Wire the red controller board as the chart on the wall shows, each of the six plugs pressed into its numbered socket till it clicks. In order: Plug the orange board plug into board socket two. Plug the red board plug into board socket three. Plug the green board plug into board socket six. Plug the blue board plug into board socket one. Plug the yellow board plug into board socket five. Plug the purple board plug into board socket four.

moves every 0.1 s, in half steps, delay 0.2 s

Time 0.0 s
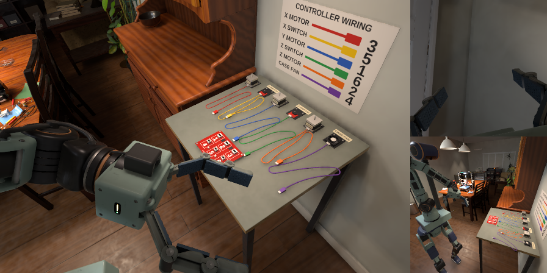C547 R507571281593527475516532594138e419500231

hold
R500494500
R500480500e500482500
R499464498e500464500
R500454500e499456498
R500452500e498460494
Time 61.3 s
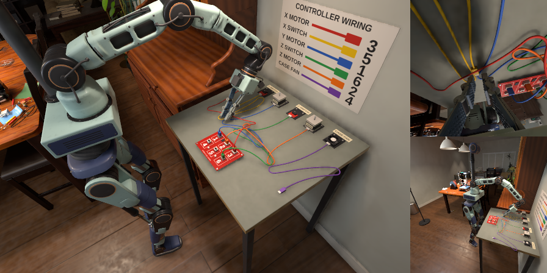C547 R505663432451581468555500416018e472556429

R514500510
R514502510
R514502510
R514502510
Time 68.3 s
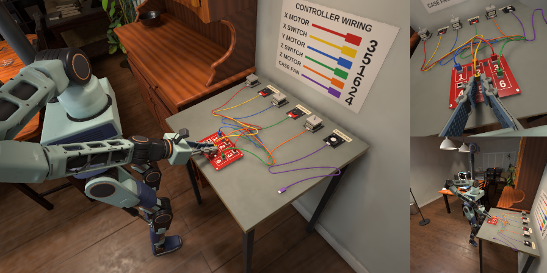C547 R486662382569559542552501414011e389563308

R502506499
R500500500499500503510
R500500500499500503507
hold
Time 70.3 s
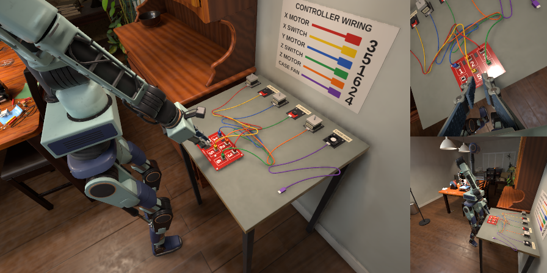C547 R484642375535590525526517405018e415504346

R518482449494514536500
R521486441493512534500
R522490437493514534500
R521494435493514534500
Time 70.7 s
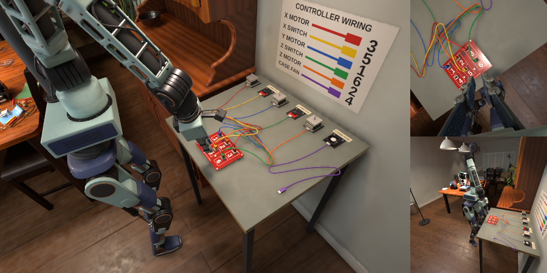C547 R487637366514597520511519402018e425500361

R524498436495514534500
R524500436495514534500
R525502438495512534500
R524504443495512534500
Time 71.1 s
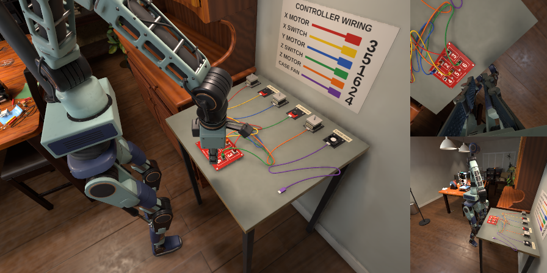C547 R492634352490598517495516401018e438507361

R522506448495514534500
R519508457495514534500
R515510465495514534500
R510514475494512532500
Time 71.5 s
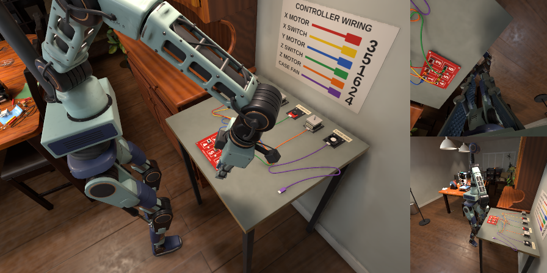C547 R497635340467593517481511402018e452523357

R505516483495510527500
R497522492496506518500
R490524497499504509500
R491516499
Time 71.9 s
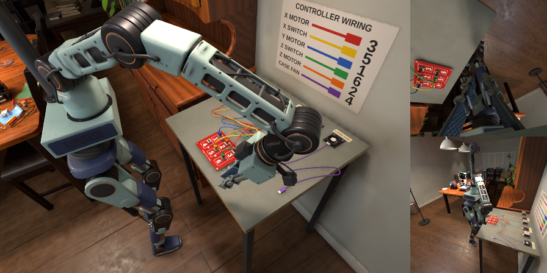C547 R500637334448583518470502405018e464544356

hold
hold
hold
B500499501
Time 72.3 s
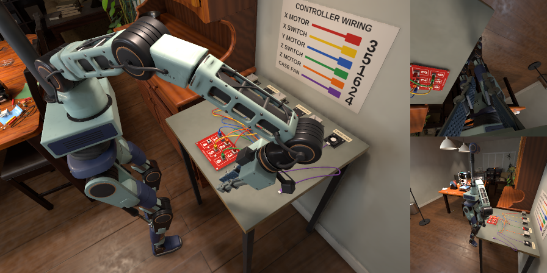C547 R499640334445581518468500405018e465548356

B499497503
B498494507
B496491511
B495487515
B494484518
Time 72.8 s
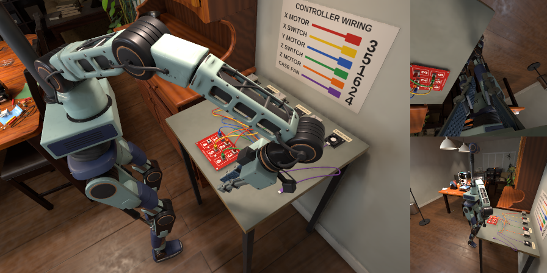C547 R499640334445581518470500405018e466548355

R500500500501500502500 B493481522
B492479525
B491476528
B491473531
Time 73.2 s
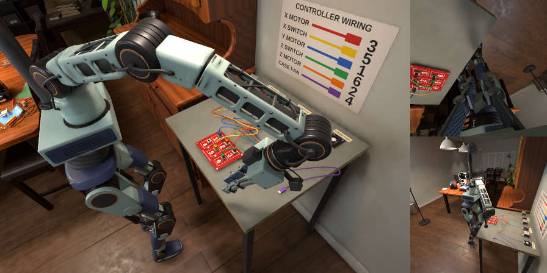C547 R503640333443581515475500403018e468548353

B490471534
B489469536
B488467538
B488465541
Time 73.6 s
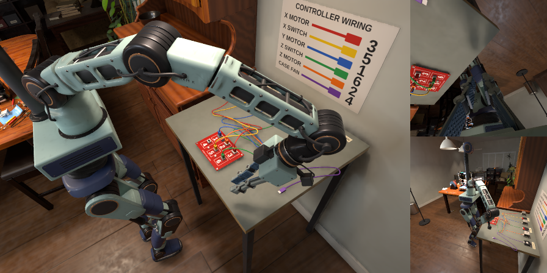C547 R509640332442581509484500401018e472548349

B488464542
B487463543
B487462544
B487461544
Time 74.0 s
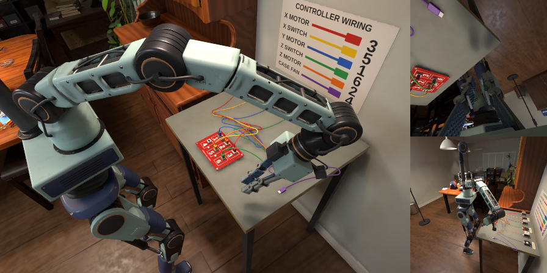C547 R517640332441581502496500400018e479548344

B487460546
B486461545
B486461545
B487461545
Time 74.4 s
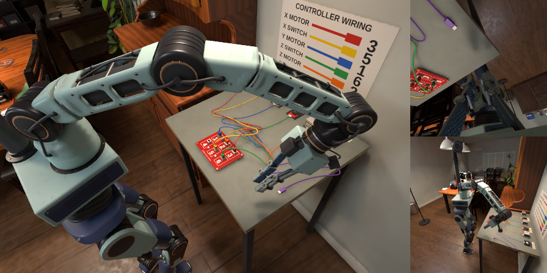C547 R524640333441581495509500400018e486548340

B488463544
B488464542
B487464541
B488466538
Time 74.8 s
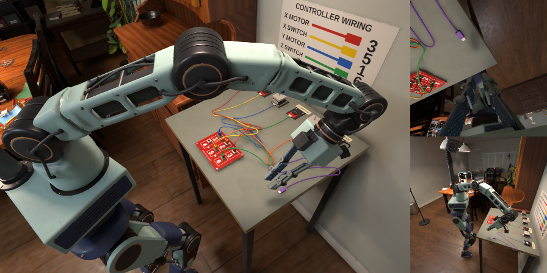C547 R534640335443581486524500403018e494548337

B489469536
B490471535
B490473532
B491474530
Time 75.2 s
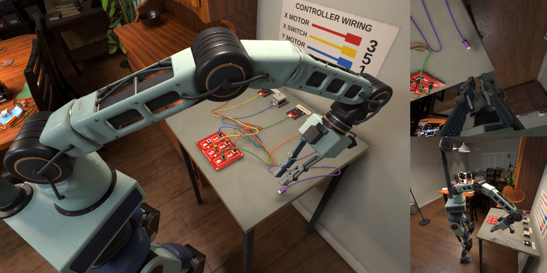C547 R541640338445581479535500406018e502548335

B492477526
B493480523
B494484519
B495487516
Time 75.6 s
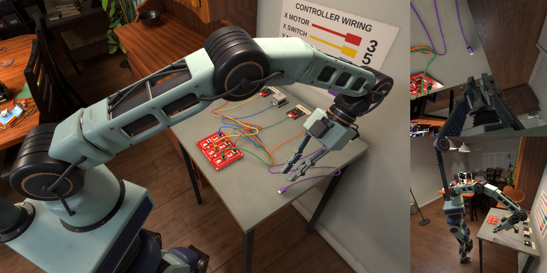C547 R547640341447581474544500410018e507548334

B496490513
B497493509
B498496505
hold
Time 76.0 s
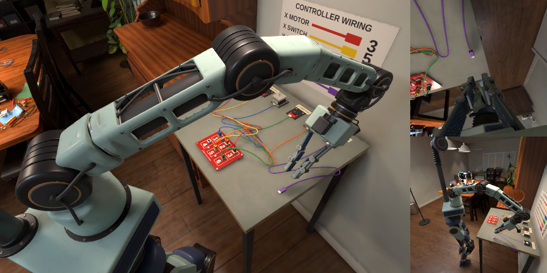C547 R549640343448581471548500413018e510548334

hold
R500518500
R503538501
R503554501
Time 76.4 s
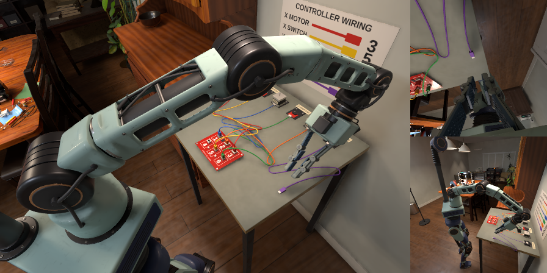C547 R550640343449581471549500413018e511548334

R503560501500502500500
R503556501
R503544501
R500526500
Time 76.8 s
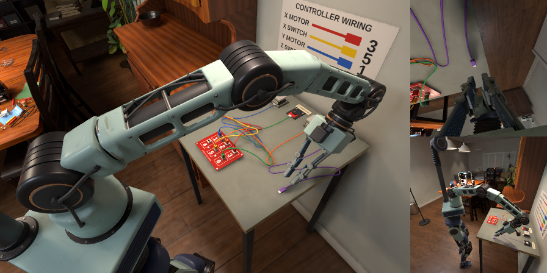C547 R550651343448581471549500413018e513556335

R497510499
hold
R500500500
hold
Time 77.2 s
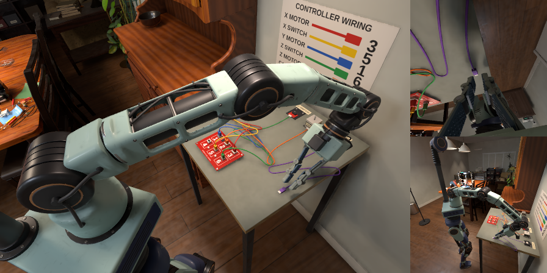C547 R550657343448581471548500413018e513561335

hold
R492510503499496498500
R485520505499494498500
R485524505500496500500
R490522501
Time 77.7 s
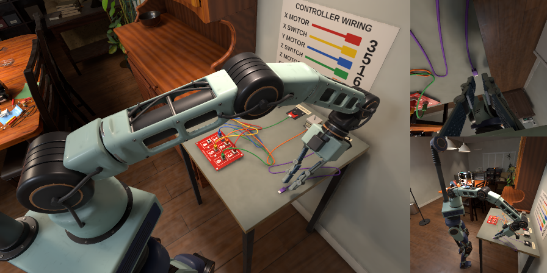C547 R549658344449581471549500413018e513560335

R495518498
R497512497
R497506499
hold
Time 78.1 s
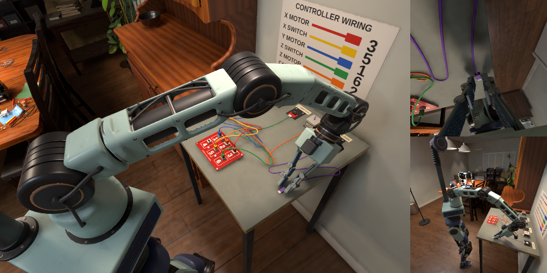C547 R547663344450581470551500414018e513561336

hold
R500500500500500500482
hold
hold
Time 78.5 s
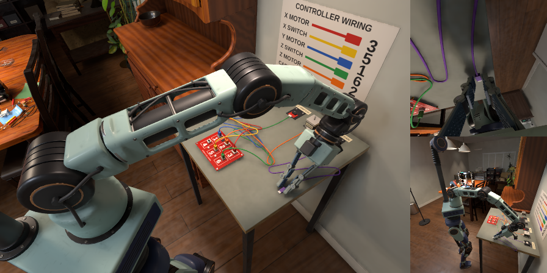C547 R547664344449581470551500414018e513561336

hold
hold
hold
hold
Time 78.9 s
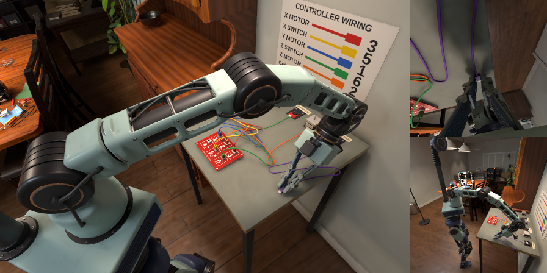C547 R547664344449581470551500414011e513561336

hold
R496482501503500497500
R493464505506500492500
R483450512508500482500
R472444523513500476500
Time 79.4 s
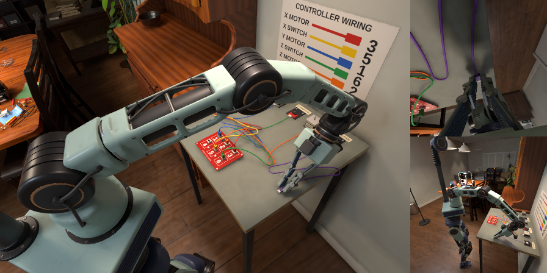C547 R546661344451582471551500414011e513559336

R455440535518500472500
R443444544519500470500
R434454553518502468500
R429462562517502471500
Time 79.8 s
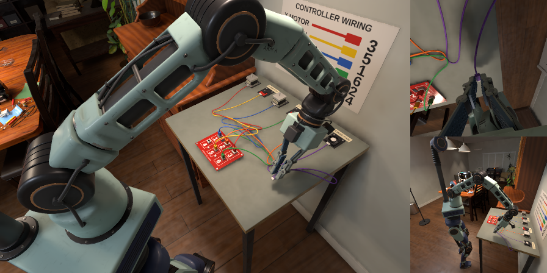C547 R539649350468593481551500414011e504532334

R427472562518500472500
R425480563518500472500
R425486563517500471500
R426492565516500469500
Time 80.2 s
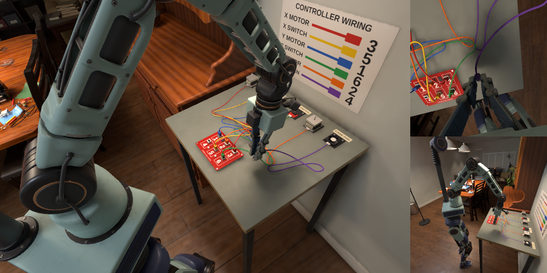C547 R523641364491599494550500414011e484509333

R429498562517502471500
R435504555517502471500e421478535
R448506544514500474500
R461508533512500481500
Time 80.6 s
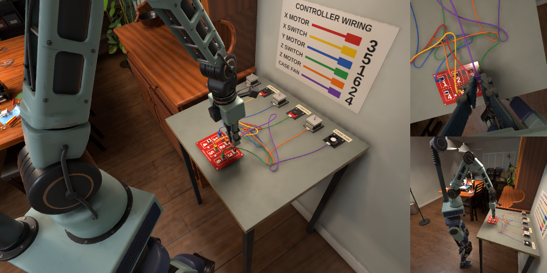C547 R507640378515599508549499413011e466498337

R467508527509500484500
R468510524509500484500
R468510524510502481500
R470512523510502480500
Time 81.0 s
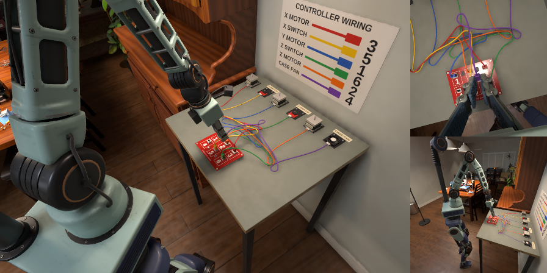C547 R499641385527595516550500413011e450497347

R472512523510500480500e393538562
R470518523512500474500e381556564
R468524524516500469500e354584567
R469526522519500465500
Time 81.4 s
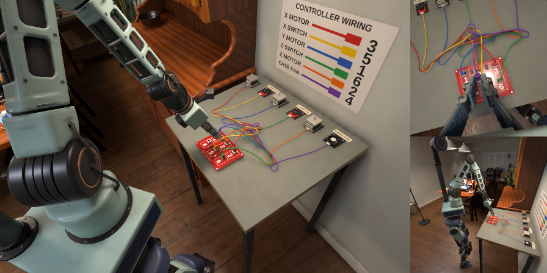C547 R491644391542588524549500413011e428503361

R474528516519500465500
R482526509516500469500
R487524505515500471500
R491524503510500481500
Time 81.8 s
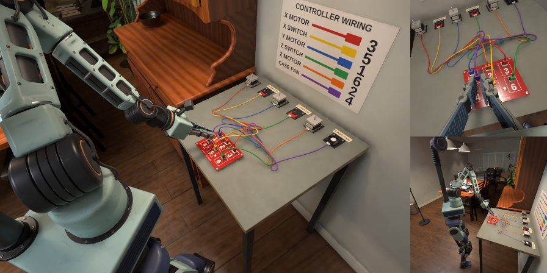C547 R484650396561571535549500413011e396524373

R494526502505500490500
R498522501
R499512498
hold
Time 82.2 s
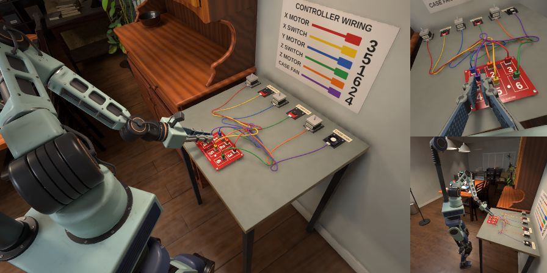C547 R483656396570560539549500413011e378545374

hold
hold
R486504507
R475506513
